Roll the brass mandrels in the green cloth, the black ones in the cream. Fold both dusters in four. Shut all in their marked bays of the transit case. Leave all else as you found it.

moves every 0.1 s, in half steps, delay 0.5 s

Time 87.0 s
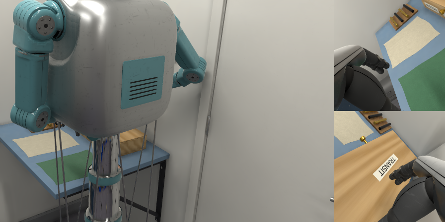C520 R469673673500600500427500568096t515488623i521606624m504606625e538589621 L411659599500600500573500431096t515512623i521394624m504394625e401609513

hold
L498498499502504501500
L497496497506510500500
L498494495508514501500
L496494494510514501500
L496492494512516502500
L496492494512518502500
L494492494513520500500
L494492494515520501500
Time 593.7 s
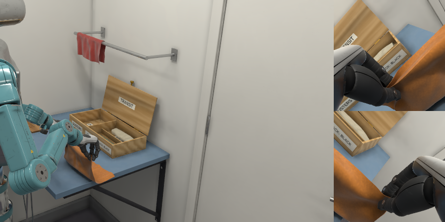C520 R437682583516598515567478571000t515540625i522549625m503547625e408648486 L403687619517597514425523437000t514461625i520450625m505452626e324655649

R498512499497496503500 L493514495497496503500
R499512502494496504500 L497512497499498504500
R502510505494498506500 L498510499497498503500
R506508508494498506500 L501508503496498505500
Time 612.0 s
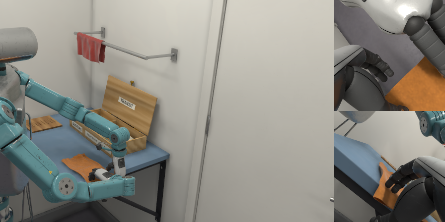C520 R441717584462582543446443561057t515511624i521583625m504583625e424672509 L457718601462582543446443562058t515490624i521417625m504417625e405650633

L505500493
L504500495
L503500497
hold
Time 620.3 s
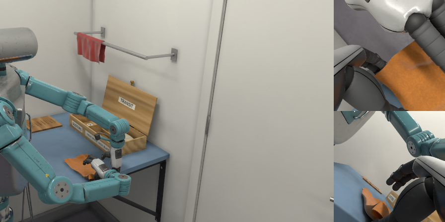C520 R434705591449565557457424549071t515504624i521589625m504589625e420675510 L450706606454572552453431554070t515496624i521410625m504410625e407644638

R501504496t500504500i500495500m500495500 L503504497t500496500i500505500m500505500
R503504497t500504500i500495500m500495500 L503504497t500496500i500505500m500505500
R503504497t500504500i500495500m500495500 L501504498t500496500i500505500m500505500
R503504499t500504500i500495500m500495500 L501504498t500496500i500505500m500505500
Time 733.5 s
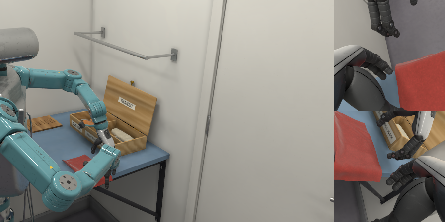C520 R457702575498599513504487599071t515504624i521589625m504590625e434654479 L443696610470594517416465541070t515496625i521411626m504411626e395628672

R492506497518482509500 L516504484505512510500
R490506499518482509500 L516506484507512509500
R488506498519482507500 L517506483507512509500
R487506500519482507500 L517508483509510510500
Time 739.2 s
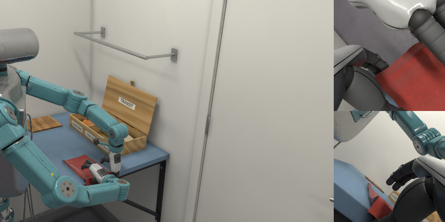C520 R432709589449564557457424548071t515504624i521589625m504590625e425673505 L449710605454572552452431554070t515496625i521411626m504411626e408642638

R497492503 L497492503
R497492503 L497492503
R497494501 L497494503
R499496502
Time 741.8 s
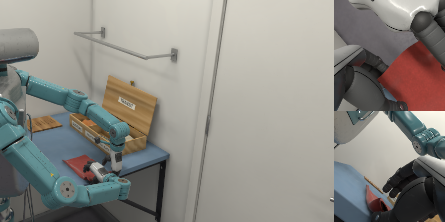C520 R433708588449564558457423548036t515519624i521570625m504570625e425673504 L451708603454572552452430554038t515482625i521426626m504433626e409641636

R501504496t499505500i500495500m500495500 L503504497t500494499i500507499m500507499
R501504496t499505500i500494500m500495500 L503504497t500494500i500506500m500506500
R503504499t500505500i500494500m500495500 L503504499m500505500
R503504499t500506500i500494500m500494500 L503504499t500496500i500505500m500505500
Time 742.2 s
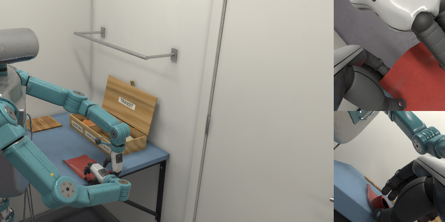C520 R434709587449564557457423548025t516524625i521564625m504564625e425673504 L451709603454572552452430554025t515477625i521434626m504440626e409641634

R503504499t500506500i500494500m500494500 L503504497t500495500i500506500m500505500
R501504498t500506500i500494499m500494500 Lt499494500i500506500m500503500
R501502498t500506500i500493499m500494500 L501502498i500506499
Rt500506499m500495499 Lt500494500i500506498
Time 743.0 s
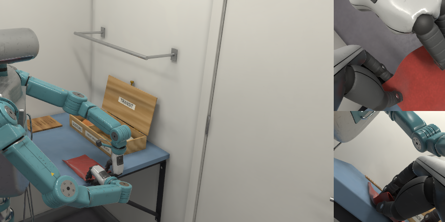C520 R435710587449564558457423548001t515536625i521552626m504552626e425673505 L452711602454572552452430554000t516465625i521448626m504453626e409642632

Lt502478491i498515493m501508495
Lt503477491i498516493
hold
hold
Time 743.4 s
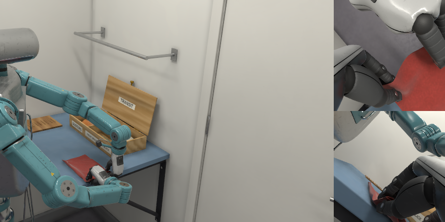C520 R435711586449564557457423548000t515535626i522550625m504550626e425673505 L452711602454572552452431554000t515463625i522449626m504452626e409642631

hold
R499498502496500499500 L497496501498500499500
R497494503495500496500 L496490505495500496500
R497490503494500494500 L495488507494500494500
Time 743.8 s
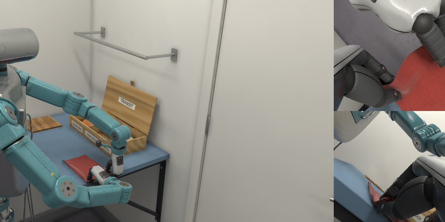C520 R435711586449564557457423548000t513535625i517549625m505548625e425673505 L452711602454572552452431554000t514462625i522450625m504453626e409642631

R496490505494502494500 L495488509494500494500
R496490505492500493500 L493486508493500495500
R494492504492500493500e509490486 L493486508491500495500
R496490505492500493500 L493486508492500493500
R496488505492500493500 L492486510492500493500
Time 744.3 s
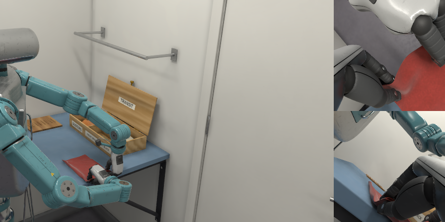C520 R434710587450566556456425549000t513535625i517549625m505548625e425673504 L452710602455573551451432555000t514462625i522450625m504453626e409642634

R494488506490500492500 L492486510492500493500
R493488508490500492500 L492486510492500493500
R495488509491500490500 L490486511490500492500
R495488509491500490500 L490486511490500492500
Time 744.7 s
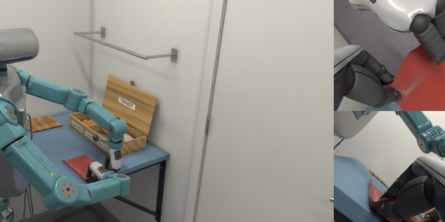C520 R434708588454572552452430554000t513535625i517549625m505548625e426671501 L451707604459578547448438559000t514462625i522450625m504453626e407641642

R493486508490500492500 L492486512490500492500
R491486507488500492500 L492486512490500492500
R492486510489500490500 L490486511490500492500e480494538
R492486512489500490500 L489486513488500492500
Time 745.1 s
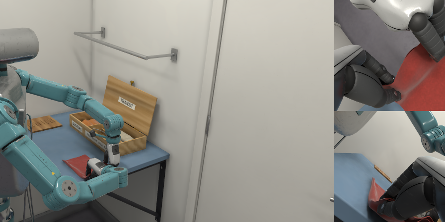C520 R432706589459578547448437558000t513535625i517549625m505548625e428669498 L449704605464583542445444562000t514462625i522450625m504453625e404641651

R490486511489500490500 L489486513488500492500
R489484513489500490500 L489488513490500492500
R489484513487500489500 L491488514489500490500
R488484515487500489500 L491488514489500490500
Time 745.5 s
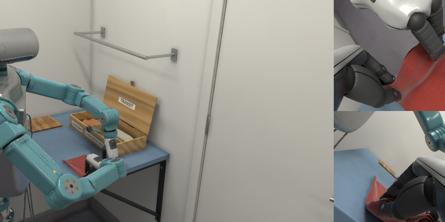C520 R431703590464584540444446563000t513535625i517549625m505548625e430667497 L448701608469588536442453566000t514462625i522450625m504453625e400641659

R486484514489500490500 L488488515488500492500
R486484514489500490500 L488490515488500492500
R488486517487500489500e519476517 L486492514489500490500
R488488517487500489500 L486492516489500490500
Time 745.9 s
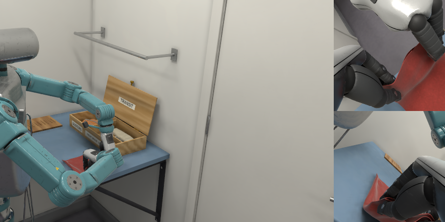C520 R429701593471590533440456567000t513535625i517549625m506548625e433664498 L445699610475593528439462570000t514462625i522450625m504453625e395640667

R486490516489500490500 L488490517488500492500
R486490516489500490500 L486492516488500492500
R486490516487500489500 L486494516489500490500
R485490518487500489500 L485494518489500490500
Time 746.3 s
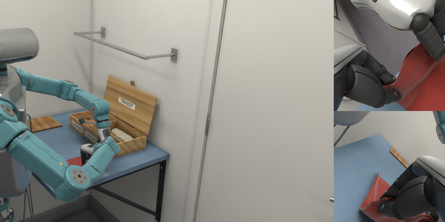C520 R427697595479595524437468571000t513535625i517549625m506548625e436660500 L443696613482596520436474573000t514462625i522450625m504453625e389641674

R484492520487500489500 L484494520488500492500
R484494520487500489500 L484494520488500492500
R484494520489500490500 L484496520489500490500
R483494519489500490500 L483500519489500490500
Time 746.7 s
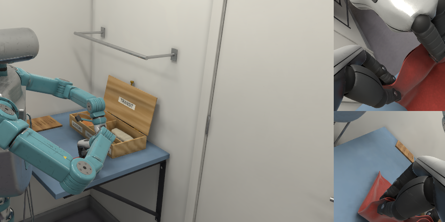C520 R424695599487598515435480573000t513535625i517549625m506548625e440656505 L441694616490599511435485574000t514462625i522450625m504453625e381642680

R483496519489500490500 L483502519488500492500
R482500521489500490500 L482502521488500492500
R481504523489500490500 L482506521491500490500
R481506523489500490500 L481510523491500490500
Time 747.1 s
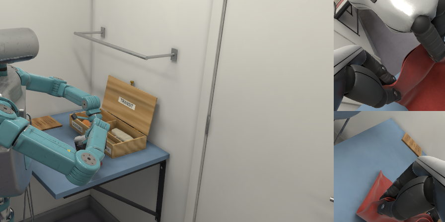C520 R421693602495600505434493575000t513535625i517549625m505548625e442652513 L438693620497600503434496575000t514462625i522450625m504453625e372642686

R481510523489500490500 L481512523490500492500
R481514523491500490500 L482514521490500492500
R481514523491500490500 L483514519490500492500
R482514521490500492500 L483514519490500492500
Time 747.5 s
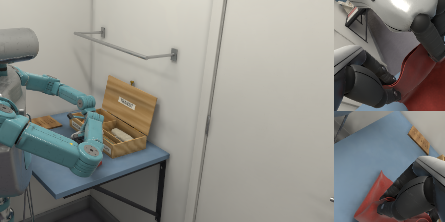C520 R418693606503600497434504575000t513534625i517548625m506548625e443649521 L434693624505600494434507575000t514462625i522450625m504453625e362642690

R483514519490500492500 L485516518492500493500
R485516518493500491500 L485516518494500494500
R485518518494500492500 L486516516494500494500
R486518516494500494500 L488518515493500495500
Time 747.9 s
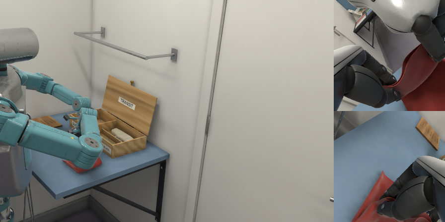C520 R414695611510599489435515574000t513534625i517548625m506548625e441648531 L430696628511599487435517574000t514462625i522450625m504453625e352641693

R486518514493500495500 L489520513493500495500
R488518515493500495500 L489518513494500494500
R489518513494500494500 L490516511496500494500
R490516511496500494500 L492516510495500496500
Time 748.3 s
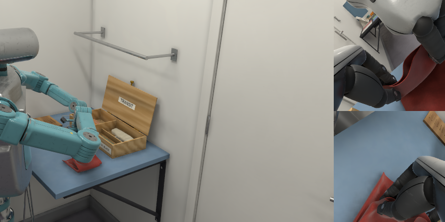C520 R411698615517597482436525573000t513534625i517548625m505548625e438647540 L427699632517597481436525573000t514462625i522450625m504453625e346640695

R495510507 L495510507
hold
hold
hold
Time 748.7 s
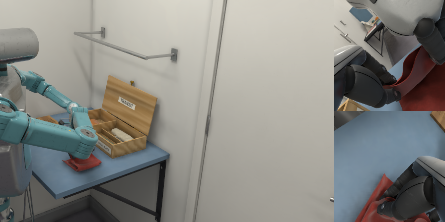C520 R408702618521595477437531571000t513534625i517548625m505548625e434647546 L425703635521595476437531571000t514462625i522450625m504453625e341641695

hold
hold
R497502501498500499500 L497502501
R496504505 L496504505499500497500
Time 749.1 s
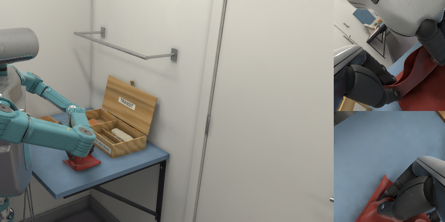C520 R407704620523594475438534571000t513534625i517548625m505548625e432647549 L424705636523594474438534570000t514462625i522450625m504453625e339642694

R494506506498500499500e496494511 L493504508
R494506506497500497500 L492504510497500497500
R493504508 L492506510
R493506508499500497500 L492508510496500499500
R493508508496500499500 L492506510
R492508510496500499500 L490506509497500497500
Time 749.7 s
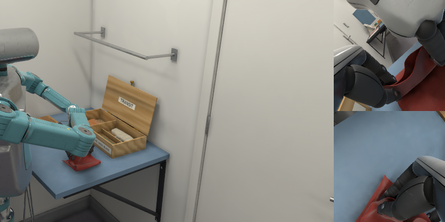C520 R406705620523594474438535570000t513534625i517548625m505548625e432647550 L423705636523594474438535570000t514462625i522450625m504453625e338642694

R493506508499500497500 L490506509
R493504508499500497500 L493506508499500497500
R494504506 L495506507499500497500
R496504505499500497500e489508507 L494506506498500499500
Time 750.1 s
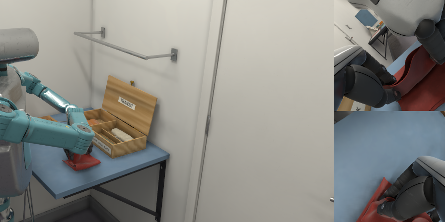C520 R405706622525593472439537570000t513534625i517548625m505548625e430646552 L422706639525593472439537570000t514462625i522450625m504453625e336643694

L496502505
hold
hold
R500502500
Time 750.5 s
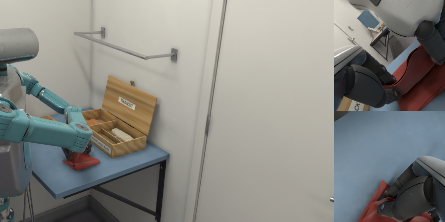C520 R403707624526592471440539569000t513534625i517548625m505548625e428646555 L420707640526592471439539569000t514462625i522450625m504454625e333643694

Rt504526491 Li498514494
R500500500t504519494i503492497m499498498 Lt502484494i499508496m500501498
R500498500t503507497i503504500m499508499 Lt502497498i499497499m500492500
Rt502498499i502513501m499514500 Lt501505499i499488500m500486500
Rt501495499i501513500m499513500 L500498500t501507500i499486501m500486501
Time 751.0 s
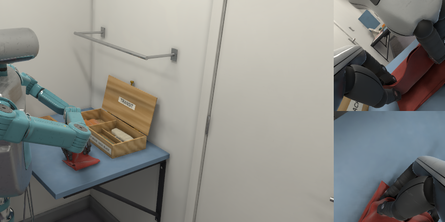C520 R403708624527591470440541569000t513534625i517548625m505548625e427647556 L419708641527592470439540569000t514462625i522450625m504454625e332643693

Rt501493501i501512500m499510501 Lt501509501i499489500m500488501
Rt500496501i501505500m500503501 Lt500504501i500496500m500495501
Rt500499500i500501500 Lm500499500
Ri500499500m500499500 Li500501500m500501500
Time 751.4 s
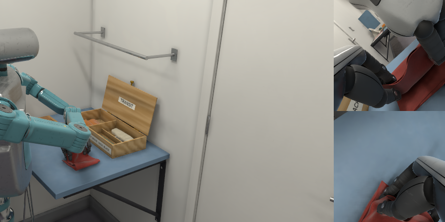C520 R403708624527591470440540569000t514536625i520550626m505550625e427647556 L419708641527592470439540569000t514462624i522449625m504451625e332643693

R500498500 Li500501500
Ri500499500 L500498500m500501500
R500498500
R498498499 L500498500
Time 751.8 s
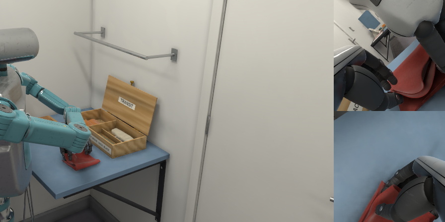C520 R403708624527591470440540569017t515531625i521564625m504563625e427647556 L419708641527592470439540569017t515469625i521436625m504436626e332643693

R497498503501500503500 L497498503
R495498507503500503500 L494500506
R492500510505500504500 L493500508e497492503
R490500511504500506500 L493500508e497490503
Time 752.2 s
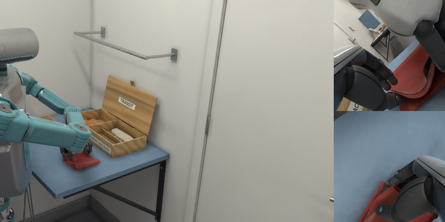C520 R403708624527591470440540569016t515531624i521563625m504562625e427647556 L419708641527592470439540569016t515469625i521437625m504437626e332643693

R490500511504500506500 L493500508
R490498511507500505500 L492500512
R490498511509500505500 L490500511
R492498510508500507500 L490500511
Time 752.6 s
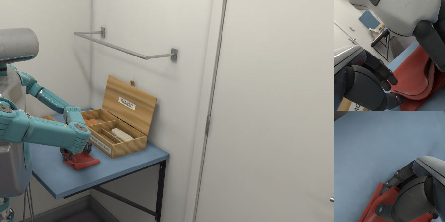C520 R402707625526592471439539569016t515531624i521562625m504562625e427647556 L418707642527592470439540569016t515469625i521438625m504438626e332643694

R492498510508500507500 L490500509
R490498509506500506500 L490500511
R491496507506498506500 L490498511
R493494508508500507500 L492494510
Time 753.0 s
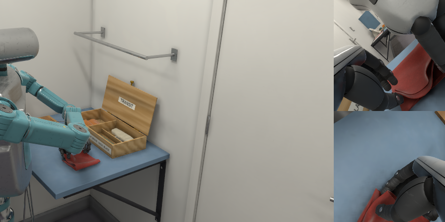C520 R400707628523594475438534571016t515531624i521562625m504562625e426648556 L417707644527592470439540569016t515469625i521438625m504438626e330641694

R495492509508500507500 L493494508
R495492507506500506500 L493494508
R494494504507500505500 L492492510
R494494504507500505500 L493490508
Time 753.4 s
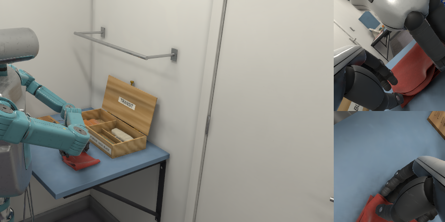C520 R398707630518596480437527573016t515531624i521562625m504562625e425650555 L414707646527592470439540569016t515469625i521438625m504438626e328640694

R497492503505500504500 L494492506
R499494504503500503500 L496494505
L497496503
hold
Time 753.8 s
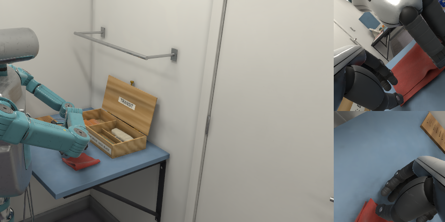C520 R396705632513598485435519574016t515531624i521562625m504562625e426651554 L413706648527592470439540569016t515469625i521438625m504438626e327638695

hold
hold
R505492491503502503500t500494500i500506500m500506500 L503498499t500505500i500495500m500495500
R511486481505506504500t500488500i500512500m500511500 L503494499501500503500t500510500i500490500m500489500
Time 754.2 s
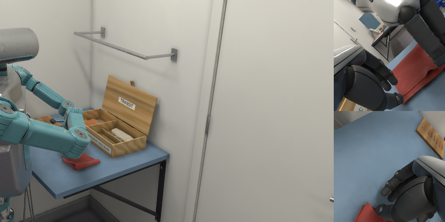C520 R395704633510599489435515574016t515531624i521562625m504562625e426652553 L411704650527592470439540569016t515469625i521438625m504438626e326635695

R516486472505506504500t500484500i500516500m500516500 L503492497503500503500t500515500i500485500m500485500
R518484472505506504500t500486500i500513500m500513500e532494463 L501494496503500503500t500518500i500482500m500482500
R519484471507508505500i500508500e537484460 L501494496505498504500t500519500i500482500m500482500
R519482469506508506500e533488454 L502492494505498504500t500519500i500482500m500482500
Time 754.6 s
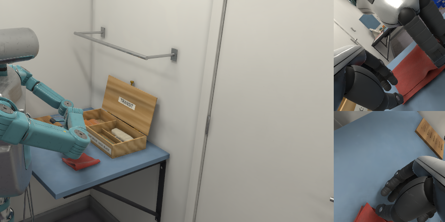C520 R395704633510599490435514574016t515531624i521562625m504562625e426652553 L411704650527592470439540569016t515469625i521438625m504438626e325635695

R523482466506508506500 L505492493505500504500t500514500i500487500m500487500
R523482464506510506500 L504492495505500504500t500508499
R524482462507512505500 L503494492505500504500
R526482462507514505500 L503494492505498504500
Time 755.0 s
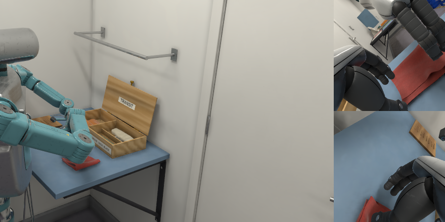C520 R399700627506600494438509578047t515516624i521578625m504578625e432652546 L412703650525593472438537569050t515485625i521420626m504420626e326634696

R527482461505516504500 L503496491504498506500t500501500
R528480457505518504500 L503498491504498506500
R529480455506520502500e507508437 L504498489504500506500
R529482455506520502500e503510437 L505498487505498504500
